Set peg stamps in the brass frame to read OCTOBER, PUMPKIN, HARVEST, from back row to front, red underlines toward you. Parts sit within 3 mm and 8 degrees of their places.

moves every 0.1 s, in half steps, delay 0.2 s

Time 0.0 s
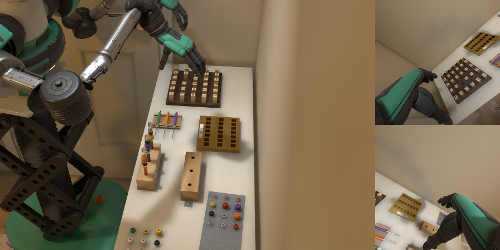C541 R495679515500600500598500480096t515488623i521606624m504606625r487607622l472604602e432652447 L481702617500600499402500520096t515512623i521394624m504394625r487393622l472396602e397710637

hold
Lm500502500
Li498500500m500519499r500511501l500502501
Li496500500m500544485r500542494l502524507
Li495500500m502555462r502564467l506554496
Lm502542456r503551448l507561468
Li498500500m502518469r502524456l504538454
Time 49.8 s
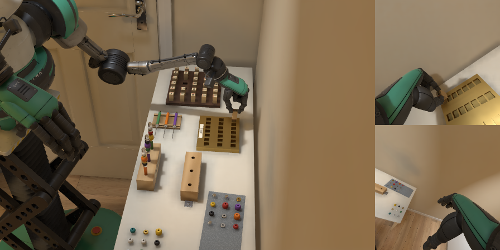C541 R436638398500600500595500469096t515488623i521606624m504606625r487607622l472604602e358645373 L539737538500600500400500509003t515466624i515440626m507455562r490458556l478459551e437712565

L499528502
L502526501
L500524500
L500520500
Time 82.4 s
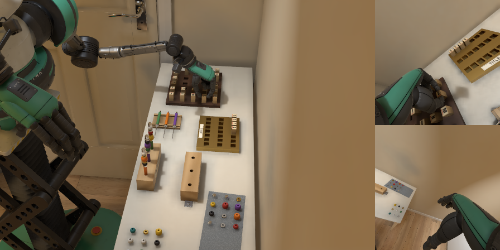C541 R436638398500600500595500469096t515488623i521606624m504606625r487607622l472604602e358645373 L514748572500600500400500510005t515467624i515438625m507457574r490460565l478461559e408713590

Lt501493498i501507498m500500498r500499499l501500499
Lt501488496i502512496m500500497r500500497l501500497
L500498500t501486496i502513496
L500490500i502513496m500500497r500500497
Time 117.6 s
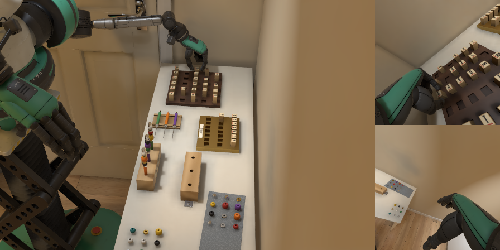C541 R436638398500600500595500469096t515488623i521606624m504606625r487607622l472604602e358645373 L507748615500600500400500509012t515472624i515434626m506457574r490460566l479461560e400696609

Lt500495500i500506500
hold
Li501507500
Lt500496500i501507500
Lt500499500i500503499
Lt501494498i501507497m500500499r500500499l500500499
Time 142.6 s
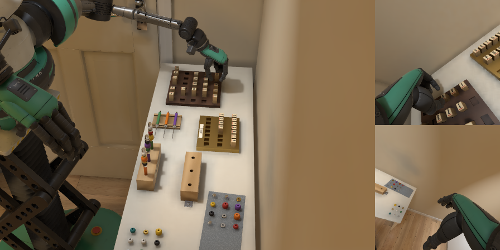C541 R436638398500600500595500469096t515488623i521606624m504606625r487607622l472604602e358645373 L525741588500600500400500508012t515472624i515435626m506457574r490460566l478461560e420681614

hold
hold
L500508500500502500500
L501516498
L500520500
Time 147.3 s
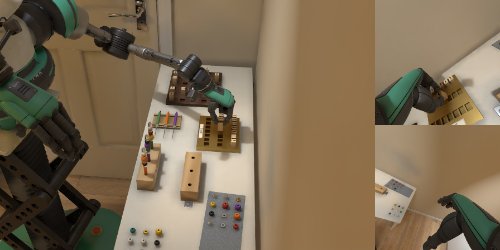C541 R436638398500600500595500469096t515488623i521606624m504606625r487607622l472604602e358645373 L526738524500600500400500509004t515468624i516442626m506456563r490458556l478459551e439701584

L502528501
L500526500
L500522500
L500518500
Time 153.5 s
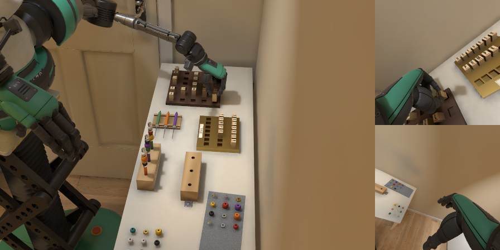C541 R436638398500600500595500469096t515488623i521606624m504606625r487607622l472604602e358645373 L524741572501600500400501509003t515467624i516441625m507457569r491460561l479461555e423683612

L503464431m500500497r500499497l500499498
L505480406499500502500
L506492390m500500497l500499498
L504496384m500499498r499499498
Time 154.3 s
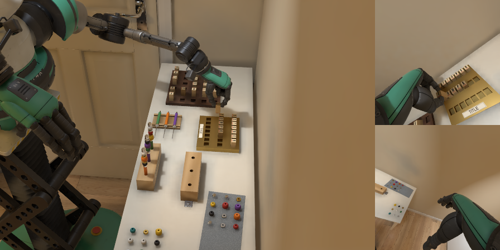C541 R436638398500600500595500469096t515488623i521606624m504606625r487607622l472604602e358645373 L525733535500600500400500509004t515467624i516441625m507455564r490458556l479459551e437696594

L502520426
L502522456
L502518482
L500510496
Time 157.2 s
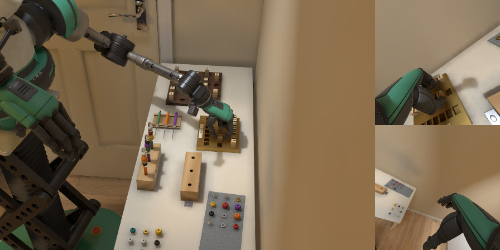C541 R436638398500600500595500469096t515488623i521606624m504606625r487607622l472604602e358645373 L526747519500600500400500507013t515472624i516435625m507455564r490457557l478459552e439704580

L485452543500518500500r500499505l500500503
L476464572500534500500r500501505l500500503
L468478591500550500500m500500502r500501505l500500502
L466488592502560501500m500500502r500500502
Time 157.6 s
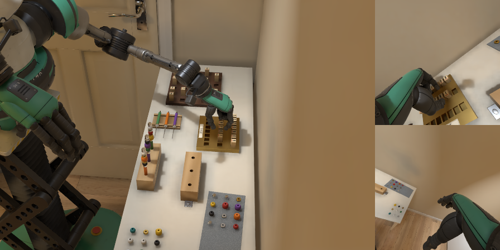C541 R436638398500600500595500469096t515488623i521606624m504606625r487607622l472604602e358645373 L524739524500600500401500515014t515473624i515433625m506455571r490459562l478460557e437698591

L469494582500566500500m500500502r500500501
L474498571499568502500m500500502l501500501
L480498565499566502500
L481498564500566500500m500501501l500501501
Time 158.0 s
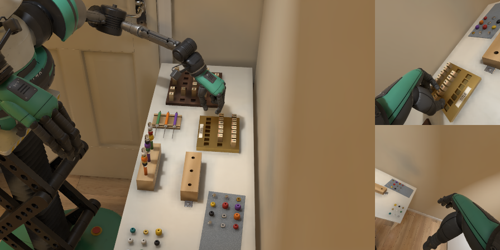C541 R436638399500600500595500469096t515488623i521606624m504606625r487607622l472604602e358645373 L517737542500600501416500555014t515473624i515432625m506456573r490460566l478460558e430683608

L481500564500566500500l500501501
L480500565500566500500
L477500571499568502500
L473502580499568502500
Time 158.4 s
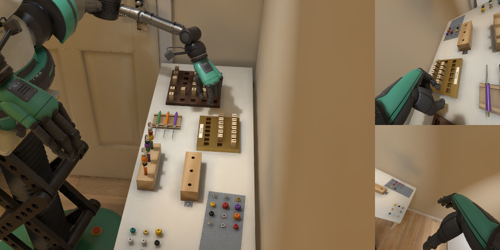C541 R436638398500600500595500469096t515488623i521606624m504606625r487607622l472604602e358645373 L513737555500600501450500586014t515473624i515432625m506457574r490460566l478461560e428677612

L471504588500564500500
L468512588500552500500
L469520582502540501500
L477526559502526501500
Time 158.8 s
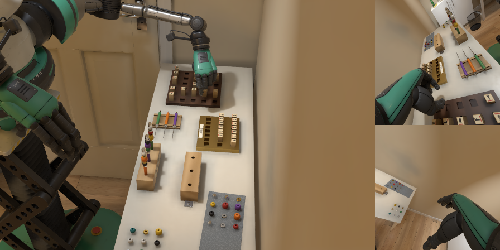C541 R436638398500600500595500469096t515488623i521606624m504606625r487607622l472604602e358645373 L508737572501600500493500600014t515473624i515432625m506457574r490460566l479461560e428677612

L490526531502514501500
L495518511
hold
hold
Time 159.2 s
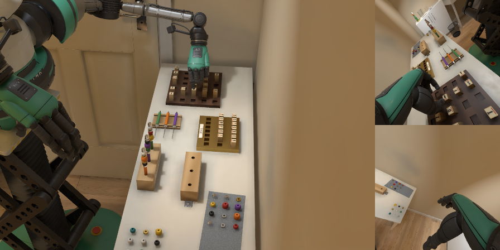C541 R436638398500600500595500469096t515488623i521606624m504606625r487607622l472604602e358645373 L504742582501600499509500600014t515473624i515432625m506457574r490460566l479461560e429678611

hold
L499508502
L501516503t500496499i500505499r500500499l500500499
L501520503t500499500i500502500r499500500
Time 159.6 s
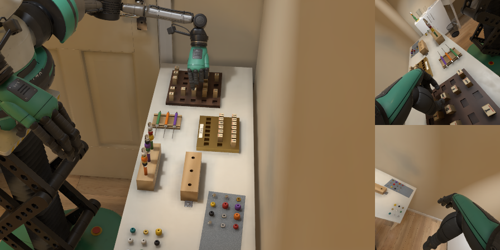C541 R436638398500600500595500469096t515488623i521606624m504606625r487607622l472604602e358645373 L504742582501600500509500600014t515473624i515432625m506457574r490460566l479461560e429679611

L502518501t500499500i500502500
L500514500t500494499i501506499m500500499r500500499l501500499
L500510500t500502500i500499500m500500501r500500501l501500501
L500506500t500497499i500504499m500499500r501500500l501500500
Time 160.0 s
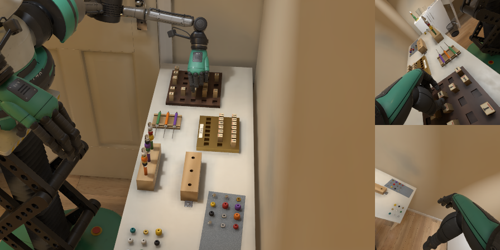C541 R436638398500600500595500469096t515488623i521606624m504606625r487607622l472604602e358645373 L504746582500600500509500600010t515471624i515436625m506457573r490460565l478461559e429681610

L500504500t501493499i501508498m500500497r500499498l500499498
Lt500501501i500499501m500500501r500499500l500499500
Lt500497500i500502500m500500499r500500499l500500499
Lt500496499i500504499m500500497r500500497l500500498
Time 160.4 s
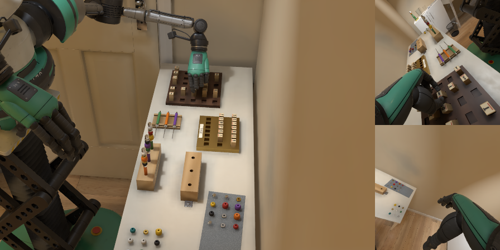C541 R436638398500600500595500469096t515488623i521606624m504606625r487607622l472604602e358645373 L504747582500600500509500600005t515468623i516439624m506457572r490459564l479460558e429681610

Li500504499m500500497r500500497
Li500504499m500500497r500500497l501500498
Lt500492498i501508498m500500497r500500497l501499498
Lt501489497i502511496l501499498
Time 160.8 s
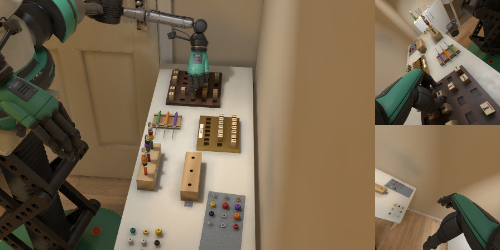C541 R436638398500600500595500469096t515488623i521606624m504606625r487607622l472604602e358645373 L504747582500600500509500600004t515467623i516439625m507457570r490459562l479460556e429681610

L500490500m500500497r500500497l500500498
L498478499t501489497i502511496m500500497r500499497l500500498
L498454499m500500497l500500498
L500436496m500500497l500499498
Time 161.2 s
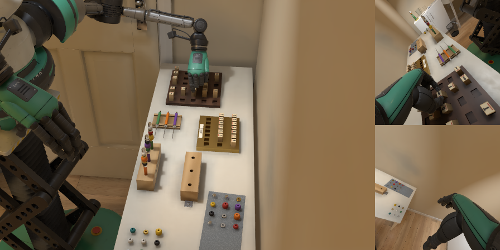C541 R436638398500600500595500469096t515488623i521606624m504606625r487607622l472604602e358645373 L504745582500600500509500600003t515467623i516441624m507456566r490459559l479460553e429680610

L509434475500490500500m500499498r499499498
L514446447499480502500
L524466421499464502500
L530480403500452500500
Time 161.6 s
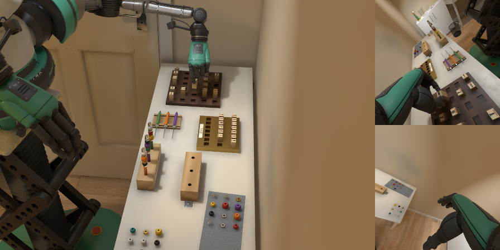C541 R436638398500600500595500469096t515488623i521606624m504606625r487607622l472604602e358645373 L505733577500600500502500600004t515467623i516441624m507456563r490458556l478459551e428675613

L530492400500442500500e500498500
L528496411498436499500
L524498421498432499500
L523500427498432499500
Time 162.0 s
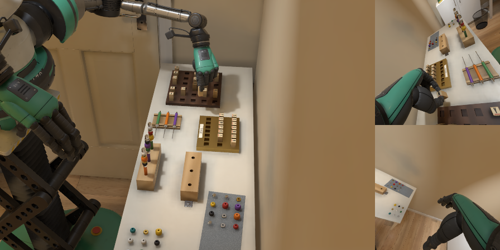C541 R436638398500600500595500469096t515488623i521606624m504606625r487607622l472604602e358645373 L511731558499600501465499594004t515467623i516441624m507455563r490458556l478459551e429675612

L523500429498434499500
L522502431498434499500
L521502428499432497500
L523502422501432498500
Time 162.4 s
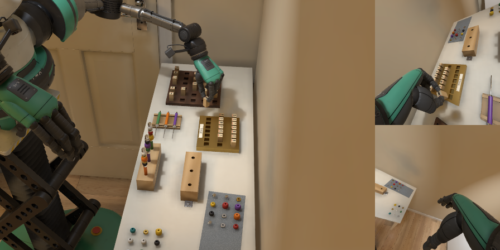C541 R436638398500600500595500469096t515488623i521606624m504606625r487607622l472604602e358645373 L516731544499600500426499567004t515467623i516441624m507455563r490458556l478459551e431679610

L528502411501434498500
L532506404500438500500
L531514406500450500500
L527524416501464498500
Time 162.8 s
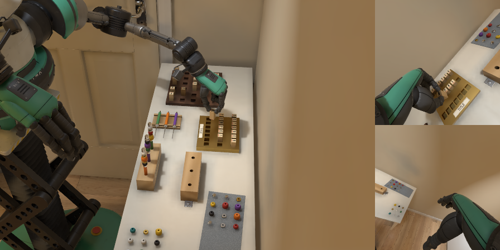C541 R436638398500600500595500469096t515488623i521606624m504606625r487607622l472604602e358645373 L521731527499600500404499528004t515467623i516441624m507455563r490458556l478459551e439692595

L517528442501478498500
L506526471501486498500
L500516493t502488497i501510497r500499500l500499499
hold
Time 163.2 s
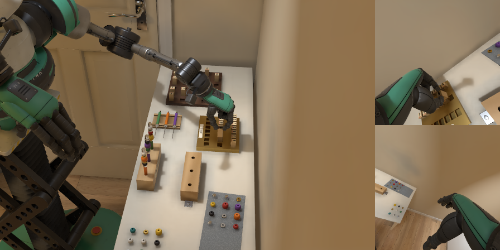C541 R436638398500600500595500469096t515488623i521606624m504606625r487607622l472604602e358645373 L525736514500600500400500509004t515467623i516441624m507455563r490458556l478459551e444699580

L500500500
hold
L500502500
L499510502
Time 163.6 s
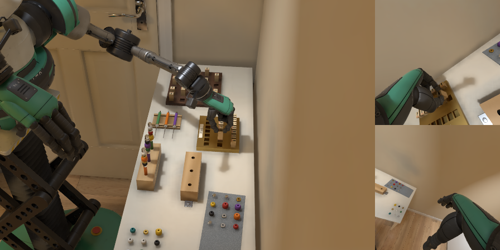C541 R436638398500600500595500469096t515488623i521606624m504606625r487607622l472604602e358645373 L525737514500600500400500508003t516466624i516440625m507455563r490457556l478458551e444699580

L498518503500502500500
L499526502
L499528502
L500526500t501490496i502512496
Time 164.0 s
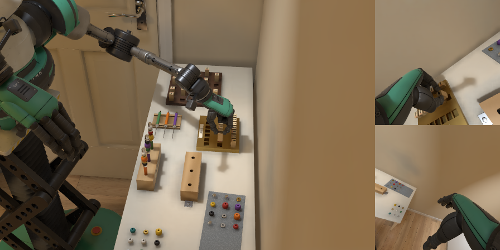C541 R436638398500600500595500469096t515488623i521606624m504606625r487607622l472604602e358645373 L525740514500600500400500509003t516466624i516440625m507455563r490457556l478458551e443700580

L500520500
L500516500
L500514500
hold
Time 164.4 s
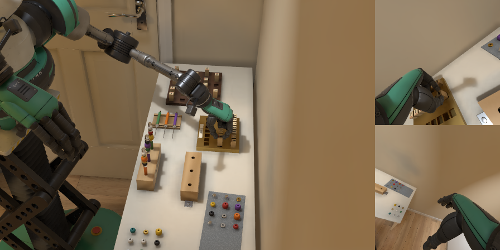C541 R436638398500600500595500469096t515488623i521606624m504606625r487607622l472604602e358645373 L525745514500600500400500509003t516466623i516440625m507455563r490457556l478458551e442701580

hold
hold
hold
hold
L500502500t500495498i501506498
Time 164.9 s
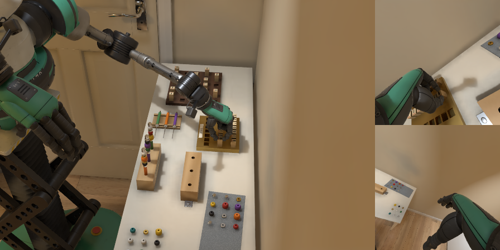C541 R436638398500600500595500469096t515488623i521606624m504606625r487607622l472604602e358645373 L525746514500600500400500509003t516466623i516440625m507455563r490457556l478458551e442702579

L500506500t501500500i500501500
L500508500t500501500i500499500
L500506500t500501500i500498500
Lt500502500i500498500
Lt500502500i500497500
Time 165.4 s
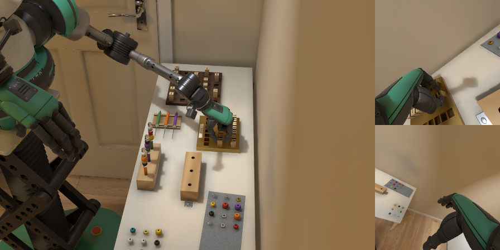C541 R436638398500600500595500469096t515488623i521606624m504606625r487607622l472604602e358645373 L525747514500600500400500509006t516468623i516438625m507455563r490457556l478458551e442702579

L499498502t500503500i500497500
L499494502t500503500i500497500m500500502r500501502l501502503
L500482500t499503501i499497501m500500506r500502506l500501503
L501468503t499503501m500500507r500501504l501502506
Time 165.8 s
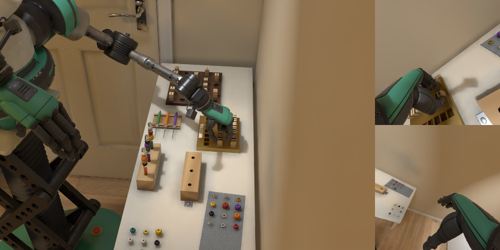C541 R436638398500600500595500469096t515488623i521606624m504606625r487607622l472604602e358645373 L525747514500600500400500509011t516471623i516435625m507455564r490457556l478458551e442702579

L500452519r500501503l500501503
L499446542t500501500r500500502l501502503
L500452578i500500499m499500502l501501503
L501468607m499500502r500500502
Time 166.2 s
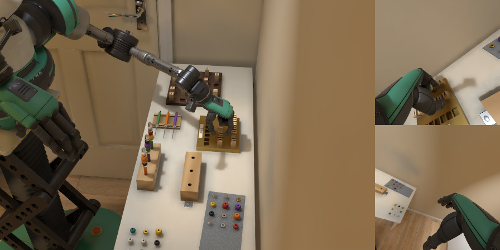C541 R436638398500600500595500469096t515488623i521606624m504606625r487607622l472604602e358645373 L525739518501600500400501509015t515474624i515432626m507456570r490459562l478461556e442699583

L502482624m500500502r500500502
L503490627m500500502r500500502l500500501
L502496629r500500502e460440579
L502498629l500500501e461432573
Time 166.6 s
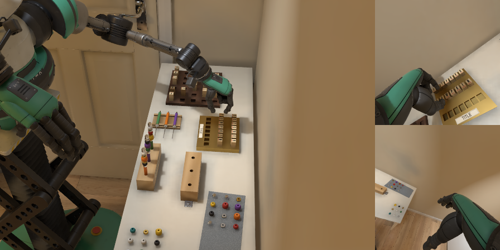C541 R436638398500600500595500469096t515488623i521606624m504606625r487607622l472604602e358645373 L526734541500600500400500509015t515474624i515432625m506456572r490459564l479461559e435691599

L502498629m500501501e465428563
L503498627r500501501e466424554
L501500626
L500500628
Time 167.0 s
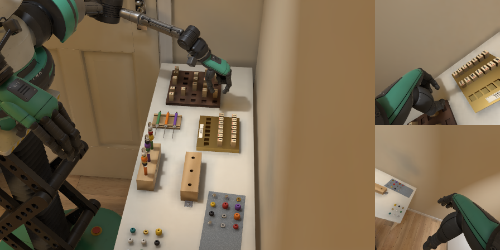C541 R436638398500600500595500469096t515488623i521606624m504606625r487607622l472604602e358645373 L526734568500600500400500509015t515474624i515432625m506457574r490459566l479461560e428677613

L501506626
L503512620
L503522601
L502530579
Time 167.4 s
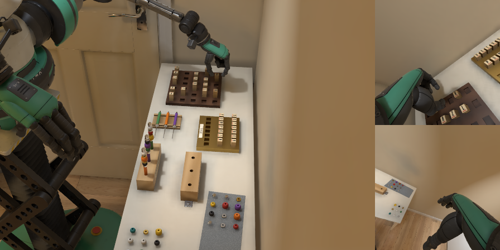C541 R436638398500600500595500469096t515488623i521606624m504606625r487607622l472604602e358645373 L526735594500600500400500509015t515474624i515432625m506457574r490460566l479461560e425660618

L501532550
L499528523
L500514507
hold
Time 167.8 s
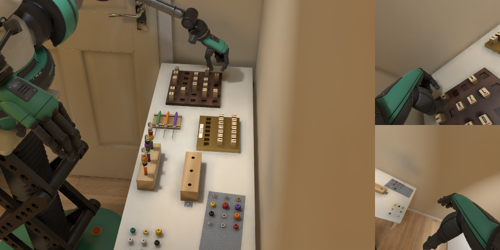C541 R436638398500600500595500469096t515488623i521606624m504606625r487607622l472604602e358645373 L527741605500600499400500509015t515474624i515432625m506457574r490460566l479461560e424663618

hold
L499500497
hold
hold
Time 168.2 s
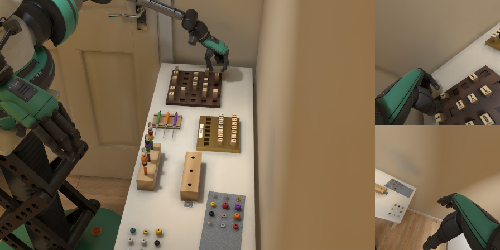C541 R436638398500600500595500469096t515488623i521606624m504606625r487607622l472604602e358645373 L526742605500600500400500509015t515474624i515432625m506457574r490460566l479461560e424664618

hold
Le496510500
Le489530498
L499500502e484546495
Le484554492
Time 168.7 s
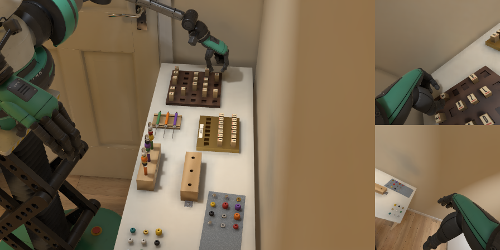C541 R436638398500600500595500469096t515488623i521606624m504606625r487607622l472604602e358645373 L527742605500600500400500509015t515474624i515432625m506457574r490460566l479461560e423667618

Le483552489
hold
L500498500
hold
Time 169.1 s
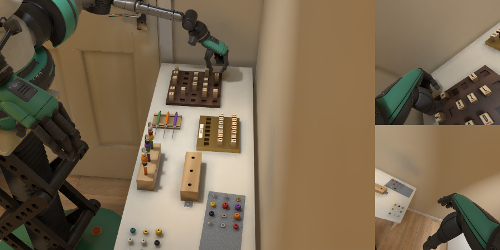C541 R436638398500600500595500469096t515488623i521606624m504606625r487607622l472604602e358645373 L526742605500600500400500509015t515474624i515432625m506457574r490460566l479461560e420676616

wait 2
L502508501
L502516501
L502520501
L499520502
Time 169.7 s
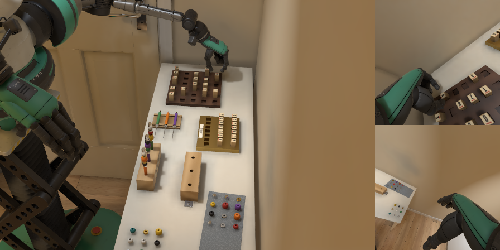C541 R436638398500600500595500469096t515488623i521606624m504606625r487607622l472604602e358645373 L527743605500600500400500509015t515474624i515432625m506457574r490460566l479461560e421677616

L499518502
L500514500
L500508500
L500504500
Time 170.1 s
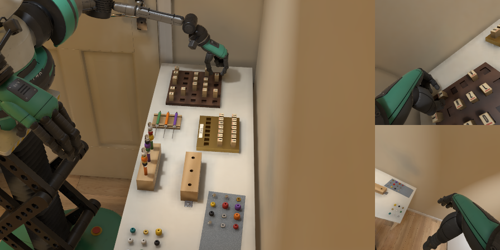C541 R436638398500600500595500469096t515488623i521606624m504606625r487607622l472604602e358645373 L527747606500600500400500509015t515474624i515432625m506457574r490460566l479461560e421679615

hold
hold
hold
Lt500496500i500503500
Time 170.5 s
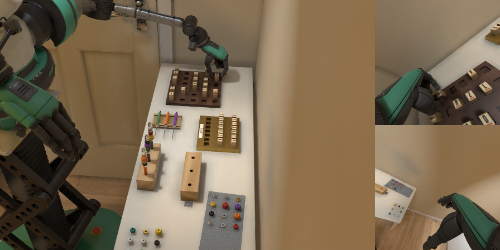C541 R436638398500600500595500469096t515488623i521606624m504606625r487607622l472604602e358645373 L527748605500600500400500509015t515474624i515432625m506457574r490460566l479461560e421679614

L500500500
Lt500496500i500504500
Lt500496500i500504500
Li500504500
Lt500497500i500504500
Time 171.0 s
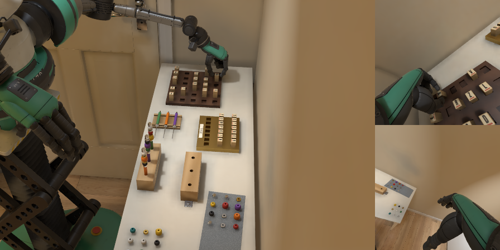C541 R436638398500600500595500469096t515488623i521606624m504606625r487607622l472604602e358645373 L527748605500600500400500509008t515469624i515436625m506457574r490460566l479461560e421680614

Lt500496500i501504500
Lt500498500i500501500
Lt500496499i500504499r500500499l500500499
Lt501491497i501510497m500500497r500500497l501500498
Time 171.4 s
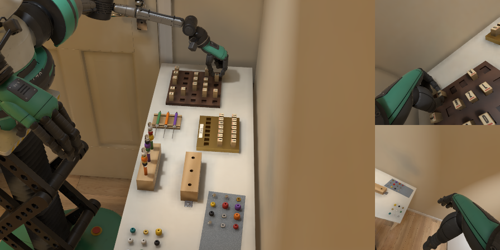C541 R436638398500600500595500469096t515488623i521606624m504606625r487607622l472604602e358645373 L527748605500600500400500509005t515467625i516439626m506457574r490460566l479461560e421679614

Lt501487495i502514495l501500497
Lm500500497r500500497
L500494500t501486496i502514495m500500497r500500497l501500497
L500484500m500500497r500500497
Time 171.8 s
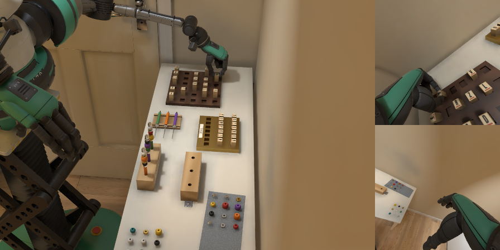C541 R436638398500600500595500469096t515488623i521606624m504606625r487607622l472604602e358645373 L527748605500600500400500509003t515466624i516440625m506457571r490460563l479461557e421680614

L500466500m500500497r500500497l501499498
L500446500m500500497r500500497l500500498
L499434487500494500500
L493440462500486500500m500500497r500499498l500500498
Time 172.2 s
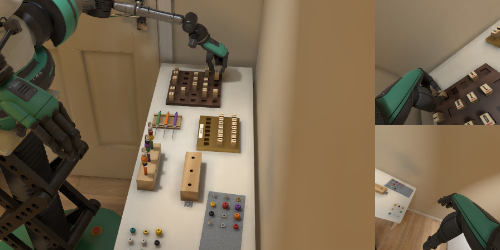C541 R436638398500600500595500469096t515488623i521606624m504606625r487607622l472604602e358645373 L527742606500600500400500509003t515466624i516440625m507456568r490460560l479461554e420676616

L488458436500472500500
L484476412501458503500m500500497r500499498l500499499e505506496
L484488405499446502500e521522485
L486496413500438500500e530546471
